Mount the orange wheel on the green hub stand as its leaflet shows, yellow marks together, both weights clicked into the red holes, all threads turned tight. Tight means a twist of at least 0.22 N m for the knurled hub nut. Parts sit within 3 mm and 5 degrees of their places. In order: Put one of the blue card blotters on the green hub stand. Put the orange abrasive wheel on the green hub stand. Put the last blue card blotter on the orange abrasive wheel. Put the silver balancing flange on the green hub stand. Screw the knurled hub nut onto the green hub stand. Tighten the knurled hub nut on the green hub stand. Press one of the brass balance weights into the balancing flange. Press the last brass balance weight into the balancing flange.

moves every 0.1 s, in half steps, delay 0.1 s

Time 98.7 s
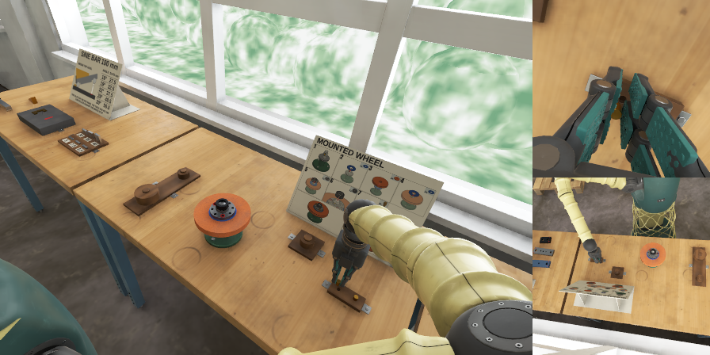C538 R563677369500600500588500452011e551559266

R449464529500484500500
R436458535500478500500e488482519
R423456539500472500500e489484521
R416456544502466501500e489484529
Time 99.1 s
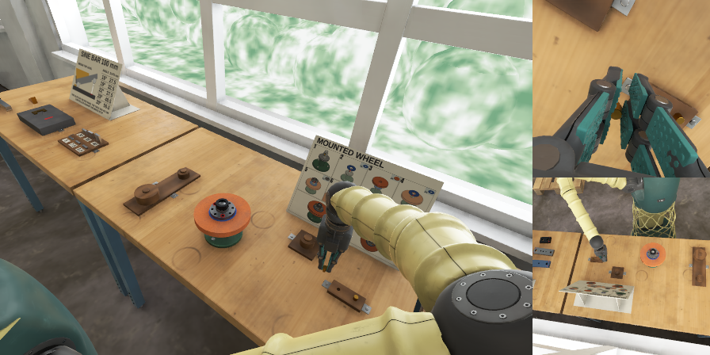C538 R551669375501600499594499465011e548554270

R414456547501462503500e489484533
R414458547501460503500e488486538
R412460546501458503500e487488539
R411460548502456501500e487486544
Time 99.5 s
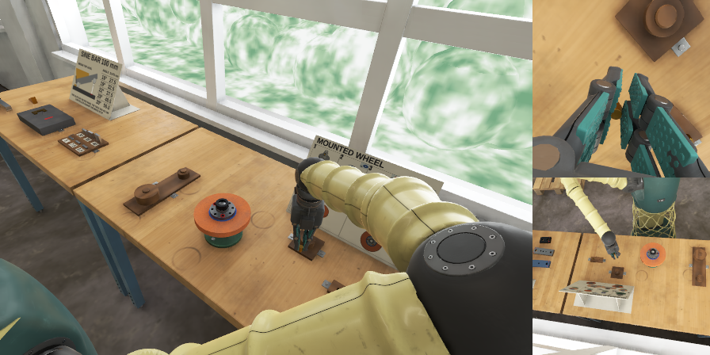C538 R533659385500600500600500493011e545550277

R411462548500456500500e486488548
R411464548499454502500
R411466548501454503500
R410466550501456503500e480488554
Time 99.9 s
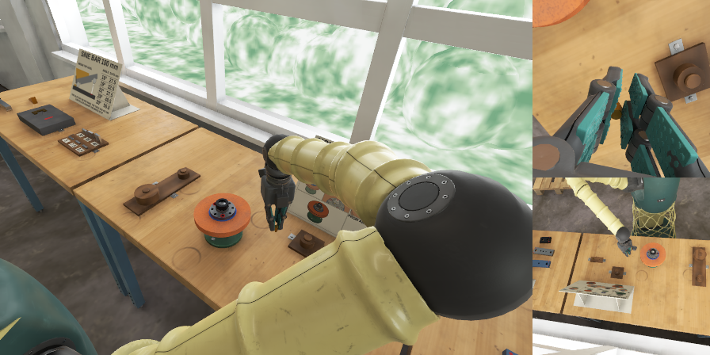C538 R513651395501600499596500527011e541546288

R408468549502456501500e480490558
R407470550502458501500e476490561
R407474550501460503500e472490563
R408478549501462503500e469492565
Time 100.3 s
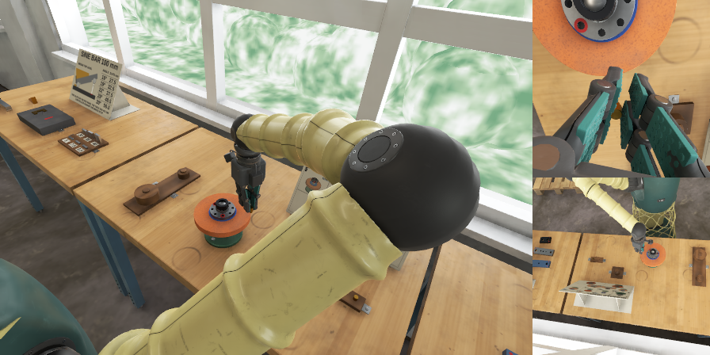C538 R493645406501600500582500557011e535543301

R410482550502464501500e468492567
R416490547502470501500e466496566
R425500540502476501500e469500561
R442512532501482503500
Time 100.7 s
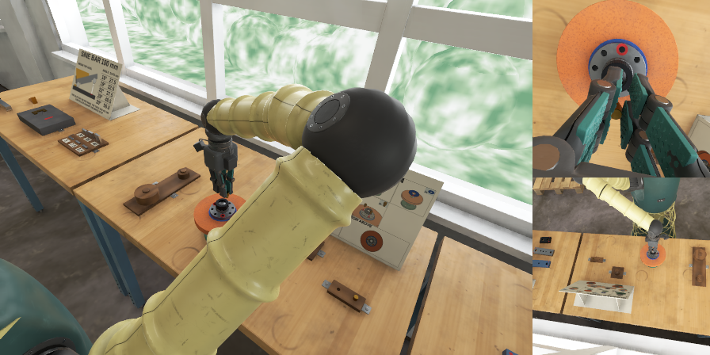C538 R474642416501600500566500575011e527541316

R456520525501486503500
R473526516500492500500
R486524508500494500500
R494514501
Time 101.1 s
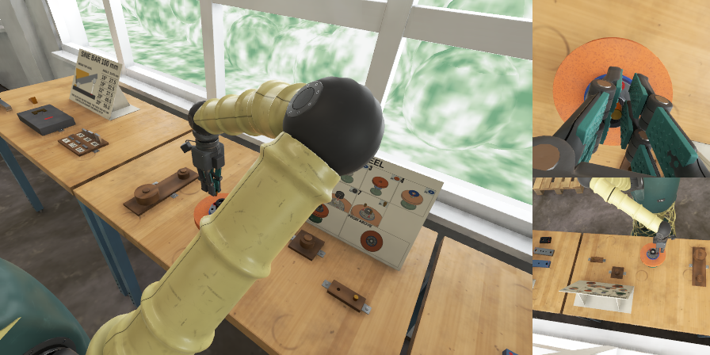C538 R466646421501600499559500581011e523542326

R500504500
hold
hold
R496502502
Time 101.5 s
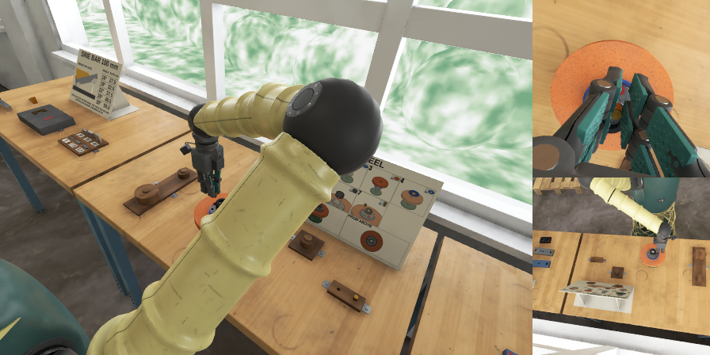C538 R466647421500600499558500582011e523542327

R495504504
R497514505
R499522502
R500526500
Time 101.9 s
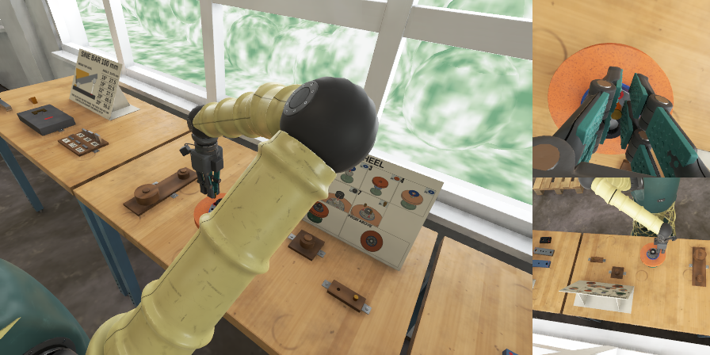C538 R465650422500600499558501581011e522543328

R500524500
R498522499
R498518499e506508506
R498514499
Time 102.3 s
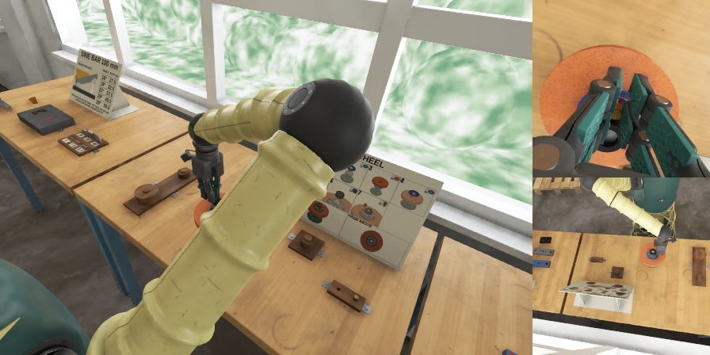C538 R465655422500600499558500581011e522544331

R500512500
R500508500
hold
hold
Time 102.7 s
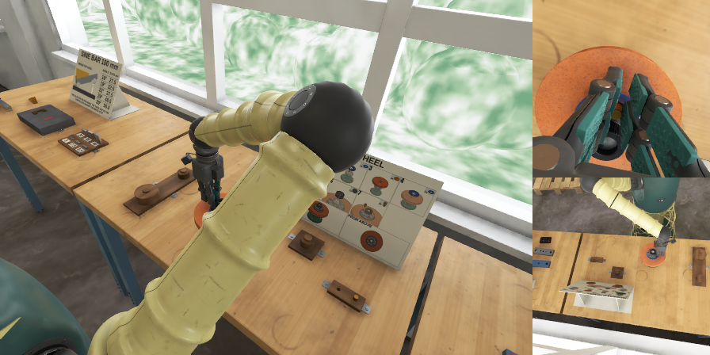C538 R465657422500600499558500582011e522545332

R498500499500500500510
R498500499500500500509
hold
hold
R500496500
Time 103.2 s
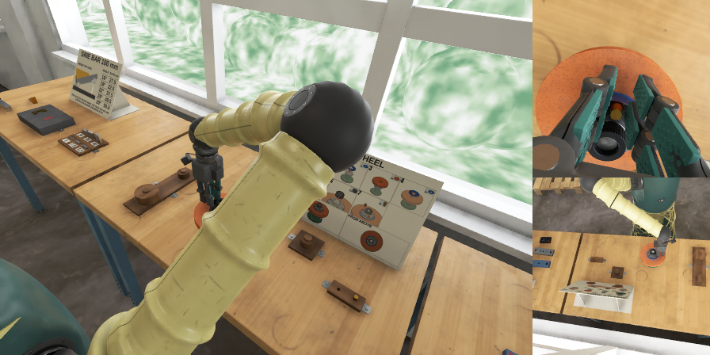C538 R465657422500600499558500582020e522545332

R500484500
R497474498
R490480486
R485494479
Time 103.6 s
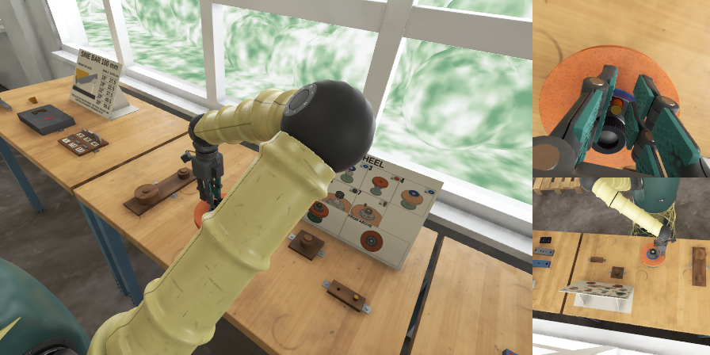C538 R465654421500600500558500581020e522544330

R490506486
R495510497
R498514499500500500500
R500514500e506508506
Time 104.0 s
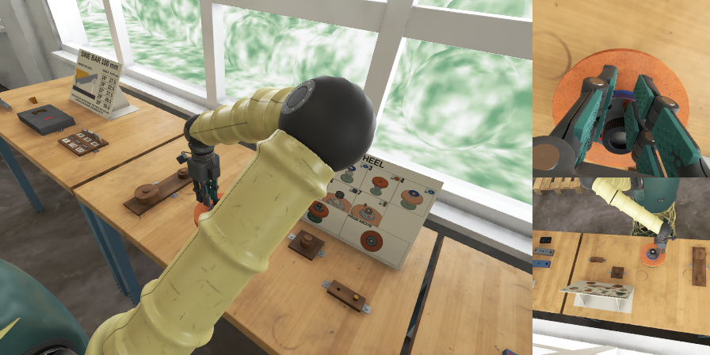C538 R463654419500600500558500581020e521543329

R500522500
R500528500
hold
R499524497
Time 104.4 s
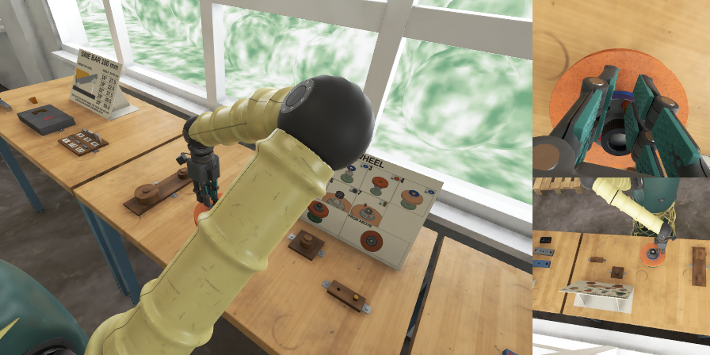C538 R463655419502600501558498581020e521542330

R499508497
R500492500
R508488510
R514492518
